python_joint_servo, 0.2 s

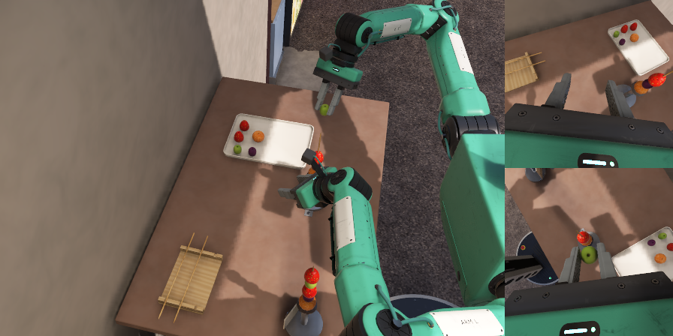R joints -3 100 31 124 -58 76 -15, 433 -338 320, 29 42 -86, 83 -56 0, 25. L joints 115 19 -101 118 -117 49 69, 521 -122 260, 51 -57 -65, -74 -67 0, 53. Torso joints 600. Base. Camera 608 678 1228, 1 -66 -75, -100 -2 0
right.servo_j([-0.061, 1.753, 0.545, 2.171, -1.005, 1.333, -0.256])
right.gripper.move(0.025)
left.servo_j([2.009, 0.329, -1.760, 2.056, -2.043, 0.858, 1.212])
left.gripper.move(0.053)
torso.move(0.600)
base.move(0.000, 0.000, 0.000)

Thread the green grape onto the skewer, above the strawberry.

right.servo_j([-0.100, 1.826, 0.551, 2.189, -0.981, 1.249, -0.234])
right.gripper.move(0.022)
left.servo_j([2.008, 0.331, -1.760, 2.057, -2.043, 0.858, 1.212])
